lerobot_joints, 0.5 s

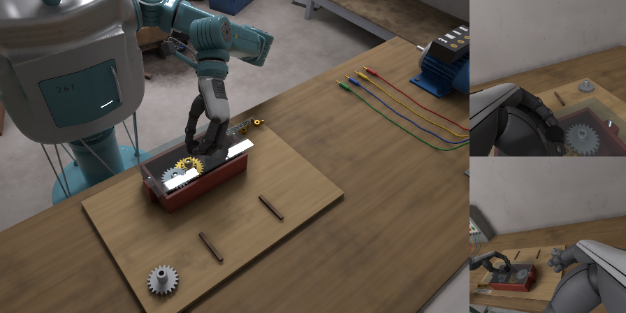R joints 99 63 -20 117 -69 91 -92, 436 -205 294, -12 82 -56, 98 0 -21, 96, tips 15 -12 123, 21 106 124, 4 106 125. L joints 88 40 -46 113 62 -82 74, 600 109 106, 4 -53 -84, -100 -5 -1, 21, tips 15 -28 124, 24 -64 125, 6 -63 125. Torso joints 128. Camera 1074 -132 655, -55 39 -74, 56 83 3
{"right_j1.pos": 99.1, "right_j2.pos": 62.6, "right_j3.pos": -20.4, "right_j4.pos": 116.8, "right_j5.pos": -69.0, "right_j6.pos": 90.6, "right_j7.pos": -92.3, "right_grip.pos": 100, "right_thumb_x.pos": 15.0, "right_thumb_y.pos": -12.0, "right_thumb_z.pos": 123.1, "right_index_x.pos": 21.2, "right_index_y.pos": 105.6, "right_index_z.pos": 124.3, "right_middle_x.pos": 4.0, "right_middle_y.pos": 106.3, "right_middle_z.pos": 125.3, "left_j1.pos": 88.3, "left_j2.pos": 40.4, "left_j3.pos": -46.2, "left_j4.pos": 113.0, "left_j5.pos": 62.3, "left_j6.pos": -81.7, "left_j7.pos": 73.9, "left_grip.pos": 22, "left_thumb_x.pos": 15.3, "left_thumb_y.pos": -27.7, "left_thumb_z.pos": 124.3, "left_index_x.pos": 23.6, "left_index_y.pos": -64.5, "left_index_z.pos": 125.1, "left_middle_x.pos": 6.1, "left_middle_y.pos": -63.3, "left_middle_z.pos": 125.0, "t1.pos": 127.7}

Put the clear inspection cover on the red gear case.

{"right_j1.pos": 99.0, "right_j2.pos": 62.6, "right_j3.pos": -20.4, "right_j4.pos": 116.8, "right_j5.pos": -69.0, "right_j6.pos": 90.6, "right_j7.pos": -92.3, "right_grip.pos": 100, "right_thumb_x.pos": 15.0, "right_thumb_y.pos": -12.0, "right_thumb_z.pos": 123.1, "right_index_x.pos": 21.2, "right_index_y.pos": 105.6, "right_index_z.pos": 124.3, "right_middle_x.pos": 4.0, "right_middle_y.pos": 106.3, "right_middle_z.pos": 125.3, "left_j1.pos": 86.6, "left_j2.pos": 40.8, "left_j3.pos": -46.6, "left_j4.pos": 113.5, "left_j5.pos": 61.1, "left_j6.pos": -80.5, "left_j7.pos": 73.9, "left_grip.pos": 7, "left_thumb_x.pos": 17.0, "left_thumb_y.pos": -43.5, "left_thumb_z.pos": 120.1, "left_index_x.pos": 22.6, "left_index_y.pos": -57.4, "left_index_z.pos": 123.1, "left_middle_x.pos": 5.9, "left_middle_y.pos": -55.4, "left_middle_z.pos": 122.0, "t1.pos": 127.7}
